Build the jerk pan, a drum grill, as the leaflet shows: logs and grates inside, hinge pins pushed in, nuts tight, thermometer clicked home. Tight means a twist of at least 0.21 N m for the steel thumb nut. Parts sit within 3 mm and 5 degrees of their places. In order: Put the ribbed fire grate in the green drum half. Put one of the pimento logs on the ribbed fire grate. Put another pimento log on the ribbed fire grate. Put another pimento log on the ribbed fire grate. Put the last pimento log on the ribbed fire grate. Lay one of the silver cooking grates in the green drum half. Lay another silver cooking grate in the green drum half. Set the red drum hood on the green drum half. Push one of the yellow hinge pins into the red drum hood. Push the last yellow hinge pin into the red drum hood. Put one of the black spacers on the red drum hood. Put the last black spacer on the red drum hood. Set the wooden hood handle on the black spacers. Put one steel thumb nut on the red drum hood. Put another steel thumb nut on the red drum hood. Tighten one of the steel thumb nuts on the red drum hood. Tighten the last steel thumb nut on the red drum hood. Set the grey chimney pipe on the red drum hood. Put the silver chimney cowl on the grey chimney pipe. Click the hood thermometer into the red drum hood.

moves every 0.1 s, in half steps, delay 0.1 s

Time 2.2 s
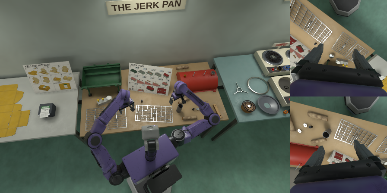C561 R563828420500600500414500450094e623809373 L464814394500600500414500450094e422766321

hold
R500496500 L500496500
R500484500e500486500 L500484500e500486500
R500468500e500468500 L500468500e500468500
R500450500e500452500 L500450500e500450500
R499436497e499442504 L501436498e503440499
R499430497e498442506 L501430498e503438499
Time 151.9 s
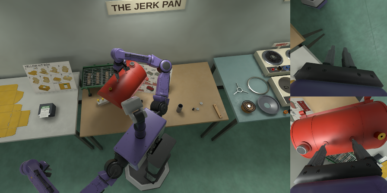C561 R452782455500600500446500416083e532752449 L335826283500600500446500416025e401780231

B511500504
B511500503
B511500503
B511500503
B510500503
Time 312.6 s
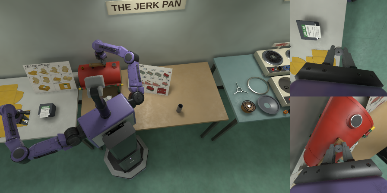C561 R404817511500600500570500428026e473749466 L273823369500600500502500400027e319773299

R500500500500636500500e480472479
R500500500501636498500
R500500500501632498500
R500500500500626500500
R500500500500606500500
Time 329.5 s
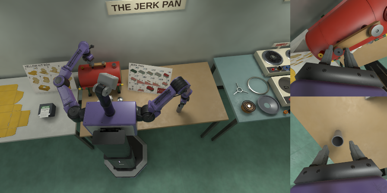C561 R582865431500600500519500598066e553737400 L376817507500600500588500452038e343779432

L500498500500366500500e498474495
L500498500500360500500
L500500500500358500500
L498500499500356500500e500474496
L498500499500356500500
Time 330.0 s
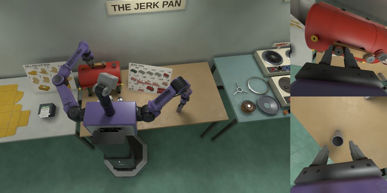C561 R582865431500600500519500598066e553737400 L376817507500600500591500542038e343773431

L498500499500356500500
L500500500500358500500e503474497
L500498500500358500500
L500498500500358500500
L500500500500356500500e505476498
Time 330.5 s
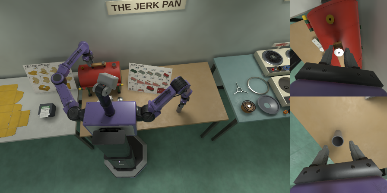C561 R582864431500600500519500598066e553737400 L376817507500600500515500599038e343767430

L500500500500356500500
L500500500500356500500
L500500500500358500500
L500498500500358500500e510472496
L500498500500356500500
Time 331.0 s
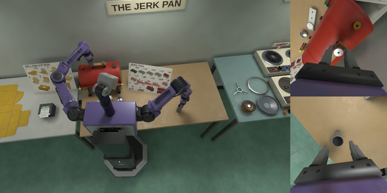C561 R582865432500600500519500598066e553737400 L376817507500600500426500567038e345761429

L500498500500356500500
L498500499500356500500e514470497
L498500499500358500500
L501500498500358500500e514474497
L500500500500356500500
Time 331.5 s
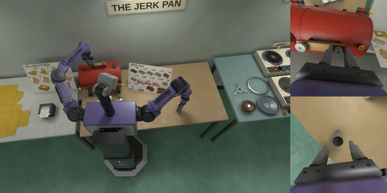C561 R582864431500600500519500598066e553737400 L376817507500600500403500475038e348756428

L500500500500358500500
L500498500500360500500e521472496
L500498500500368500500
L500500500500388500500
L500500500500414500500
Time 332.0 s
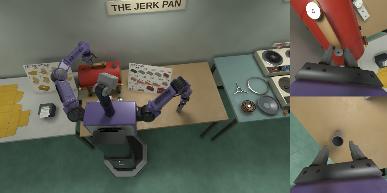C561 R582865431500600500519500598066e553737400 L376817507500600500465500406038e352750428

L498500499500446500500
hold
hold
hold
L500500500
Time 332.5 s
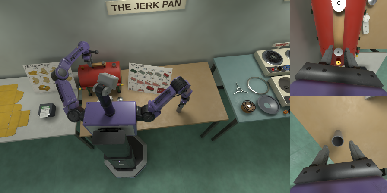C561 R582865431500600500519500598066e553737400 L376817507500600500495500400038e354748427

L500500500500500500462
hold
hold
hold
L500500500500510500500
L500500500500530500500e489510500
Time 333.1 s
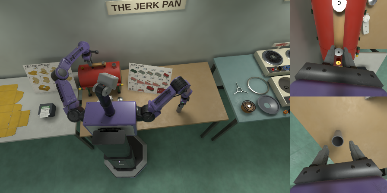C561 R582865431500600500519500598066e553737400 L376817507500600500495500400027e354748427

L500500500500558500500
L500500500500590500500
L501500498500614500500e476524501
L501500498500630500500
L501500498500638500500
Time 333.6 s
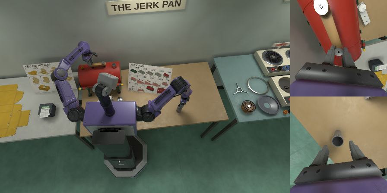C561 R582865432500600500519500598066e553737400 L376817507500600500448500415027e350752428

L501500498500642500500e479532504
L501500498501642498500
L501500498500642500500
L501500498500644500500e481534503
L499500497500644500500
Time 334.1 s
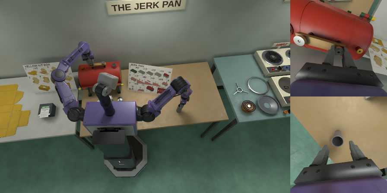C561 R582865432500600500519500598066e553737400 L376817507500600500400500495027e347758429

L499500497498644499500
L499500497498644499500e488532504
L499500497500642500500
L499500497500644500500
L498500499500642500500e491532505
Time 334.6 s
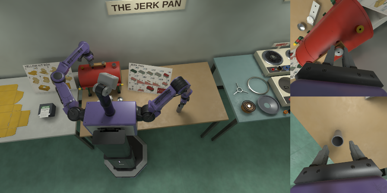C561 R582865432500600500519500598066e553737400 L377817507500600500441500581027e344764429

L498500499500644500500
L498500499500642500500
L498500499500644500500e496528505
L498500499500644500500
L498500499500644500500e496534505
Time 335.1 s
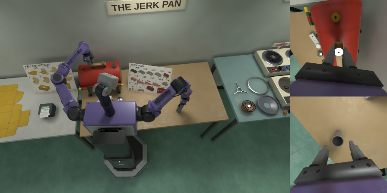C561 R582865431500600500519500598066e553738400 L377817507500600500535500594027e343770430

L498498499500644500500
L497498501500642500500
L497498501500642500500e503530508
L497498501500642500500
L497498501500642500500
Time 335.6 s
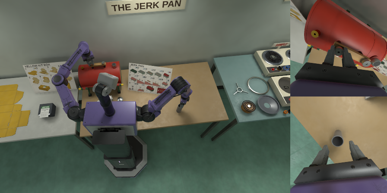C561 R582865431500600500519500598066e553737400 L376817507500600500597500523027e343776431

L499498502500638500500e505528504
L499498502502622501500
L500498500502600501500
L500498500502570501500
L500498500500540500500
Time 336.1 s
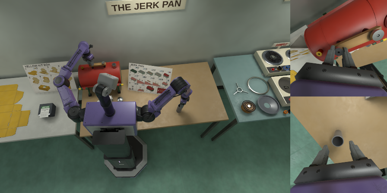C561 R582865431500600500519500598066e553738400 L376817507500600500581500442027e343780432

hold
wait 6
L500496500
hold
hold
L500496500500500500511
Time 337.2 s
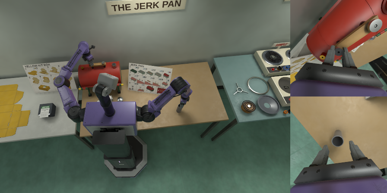C561 R582865432500600500519500598066e553738400 L376817507500600500574500432027e343780432

hold
hold
hold
L500502500500490500500
L500500500500472500500
L500500500500442500500e497492497
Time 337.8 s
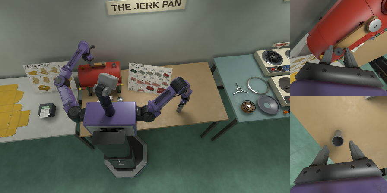C561 R582865431500600500519500598066e553738400 L376817507500600500575500434038e343780432

L500498500500412500500
L500500500500386500500
L500500500500370500500e496476494
L500500500500362500500
L498500499500358500500
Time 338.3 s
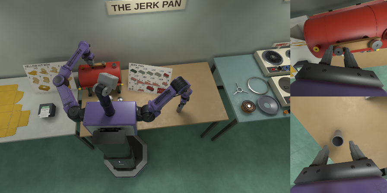C561 R582865432500600500519500598066e553737400 L376817507500600500600500494038e343776431

L500500500500358500500e500474496
L498500499500356500500
L500500500500356500500e501476496
L500498500500356500500
L500498500500358500500e503476497
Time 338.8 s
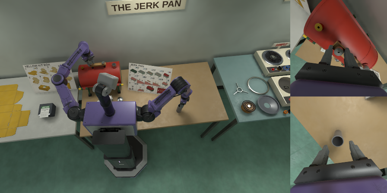C561 R582865431500600500519500598066e553737400 L376817507500600500560500580038e343770430

L501500498500358500500
L501500498500358500500
L500500500500356500500e508472497
L500498500498356499500
L500500500498356499500
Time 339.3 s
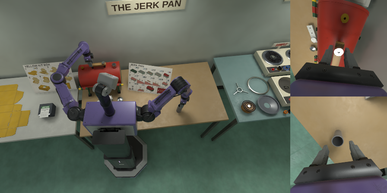C561 R582865431500600500519500598066e553738400 L376817507500600500466500594038e344765429

L500498500500356500500e510472496
L498500499500358500500
L498500499500358500500
L500500500500358500500e513470494
L500498500500356500500
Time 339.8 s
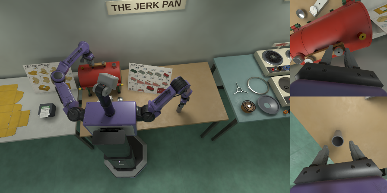C561 R582865431500600500519500598066e553737400 L376817507500600500403500524038e346759429

L500498500500356500500
L500500500500356500500e517472496
L498500499500356500500
L500500500500360500500
L498500499500364500500e521472496
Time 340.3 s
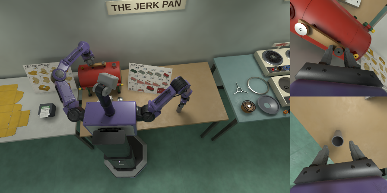C561 R582865431500600500519500598066e553737400 L376817507500600500427500432038e350753428

L500498500500378500500
L500498500500400500500
L500500500500430500500
L500500500500460500500
L498500499
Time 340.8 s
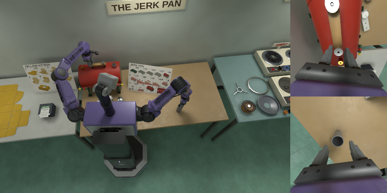C561 R582865431500600500519500598066e553737400 L376817507500600500491500400038e354748427

hold
hold
hold
L500500500500500500462
hold
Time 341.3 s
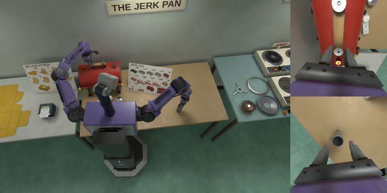C561 R582865431500600500519500598066e553737400 L376817507500600500495500400027e354748427

hold
hold
L500500500500510500500
L500500500500530500500e488510497
L500500500500560500500
L500500500500590500500
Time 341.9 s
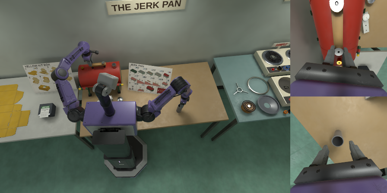C561 R582865431500600500519500598066e553737400 L376817507500600500483500401027e353749428

L501500498500614500500e476524501
L501500498500628500500
L501500498501638498500
L501500498501642498500e477532504
L501500498501644498500
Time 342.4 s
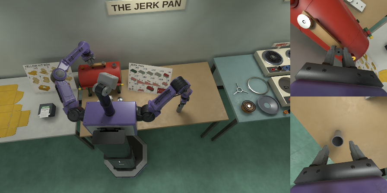C561 R582865432500600500519500598066e553737400 L376817507500600500414500449027e349754428

L501500498500642500500e479536504
L501500498500642500500
L501500498500642500500
L501500498500644500500e487532506
L501498498500644500500
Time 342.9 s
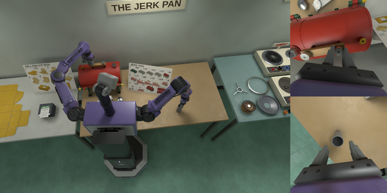C561 R582865432500600500519500598066e553737400 L376817507500600500410500543027e345760429

L501498498500644500500
L501498498500644500500e491532507
L498498499500644500500
L498498499500644500500
L498498499500642500500e495530507
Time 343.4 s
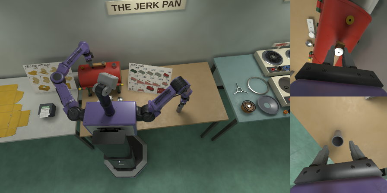C561 R582865432500600500519500598066e553737400 L376817507500600500486500599027e343766430

L498498499500642500500
L500498500500642500500
L500498500500644500500e500530506
L500498500500644500500
L500498500500644500500
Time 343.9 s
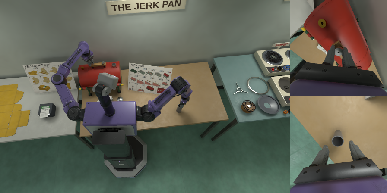C561 R582865432500600500519500598066e553738400 L376817507500600500575500566027e343772431

L500498500500644500500e500530504
L500498500500642500500
L500498500500640500500
L500498500500636500500e503530503
L500498500500622500500
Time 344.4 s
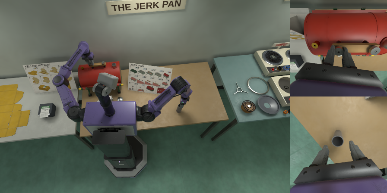C561 R582864432500600500519500598066e553737400 L376817507500600500597500475027e343778432

L500498500500602500500
L500498500500572500500
hold
hold
hold
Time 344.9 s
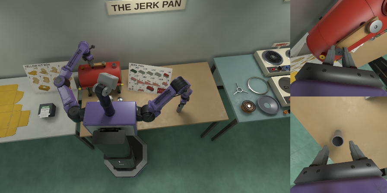C561 R582865432500600500519500598066e553737400 L376817507500600500574500433027e343781432

hold
hold
L500498500500500500511
hold
hold
hold
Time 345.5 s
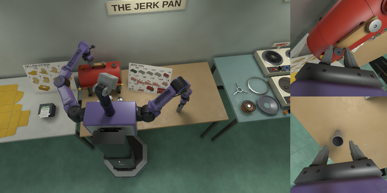C561 R582865431500600500519500598066e553737400 L376817507500600500574500432038e343780432

L500500500500490500500
L500500500500472500500
L500500500500442500500
L501500498500412500500e497486497
L501500498500386500500
L500500500500370500500
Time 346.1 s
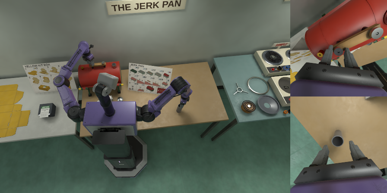C561 R582865431500600500519500598066e553738400 L376817507500600500591500459038e343778432

L498500499500362500500e497478497
L498498499500358500500
L498498499500358500500
L500500500500356500500
L500500500500356500500e501472496
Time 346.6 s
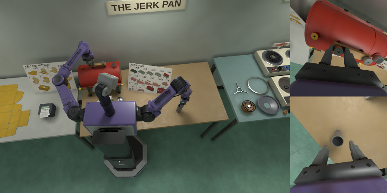C561 R582864432500600500519500598066e553737400 L376817507500600500586500551038e343772431

L500500500500356500500
L500498500500358500500
L500500500500358500500e504474495
L500498500500358500500
L500500500500356500500
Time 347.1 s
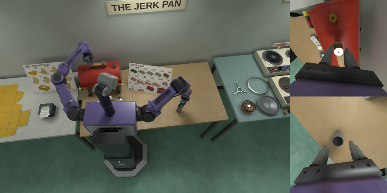C561 R582865431500600500519500598066e553738400 L376817507500600500505500600038e343767430

L500498500500356500500e508472497
L498500499500356500500
L498500499500358500500
L498500499500358500500e510472496
L500500500500358500500
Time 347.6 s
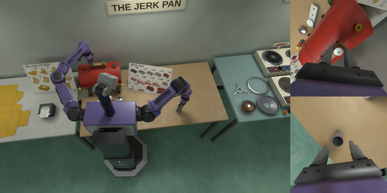C561 R582865431500600500519500598066e553737400 L376817507500600500420500559038e345761429

L501498498500356500500e512474496
L500498500500356500500
L500498500501356498500
L500500500501356498500e517470496
L500500500501356498500
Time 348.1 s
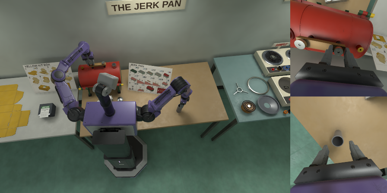C561 R582865431500600500519500598066e553737400 L376817507500600500406500465038e348755428

L500500500500360500500e519474497
L500500500500364500500
L500498500500378500500
L500498500500400500500
L498500499500430500500e512488498
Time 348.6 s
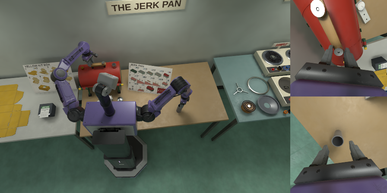C561 R582865432500600500519500598066e553737400 L376817507500600500472500404038e353749427

L498500499500460500500
hold
hold
hold
hold
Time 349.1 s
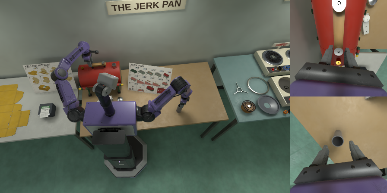C561 R582865431500600500519500598066e553737400 L376817507500600500496500400038e353749427

L500498500500500500462
hold
L500500500
hold
L500500500500512500500
L500500500500530500500
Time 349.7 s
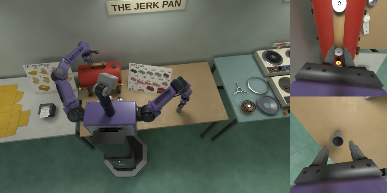C561 R582865431500600500519500598066e553737400 L376817507500600500495500400026e353749427

L501500498500558500500
L501500498500588500500e481520503
L501500498500614500500
L501500498500630500500
L501500498500638500500e477532504
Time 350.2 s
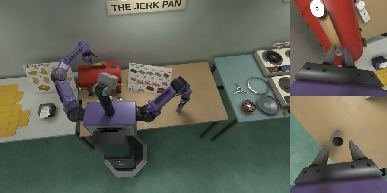C561 R582865432500600500519500598066e553737400 L376817507500600500440500420026e350752428

L501500498500642500500
L501500498498644499500
L501500498498644499500e483534506
L501498498498642499500
L500498500500642500500
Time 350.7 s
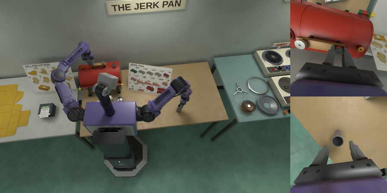C561 R582864432500600500519500598066e553737400 L376817507500600500400500505026e346758429

L500498500500642500500e487532506
L500498500500644500500
L500498500500644500500
L500498500500644500500e491530505
L500498500500644500500
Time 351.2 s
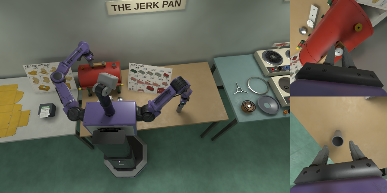C561 R582864432500600500519500598066e553737400 L376817507500600500449500586025e344764429

L500498500500644500500
L500498500500642500500e494530504
L500498500500642500500
L500498500500642500500
L501498498500644500500e496530505
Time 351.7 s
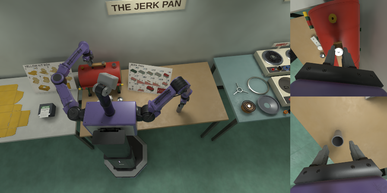C561 R582865432500600500519500598066e553737400 L376817507500600500543500590025e343770430

L501498498500644500500
L501498498500644500500
L501498498500644500500e499532504
L501498498500644500500
L501498498500640500500
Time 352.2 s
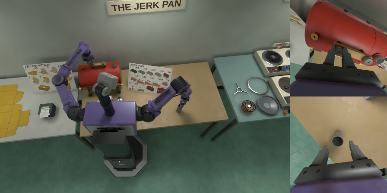C561 R582865432500600500519500598066e553737400 L376817507500600500599500513025e342776431

L501498498500636500500e504530506
L501498498500622500500
L501498498500602500500
L500498500500572500500
hold
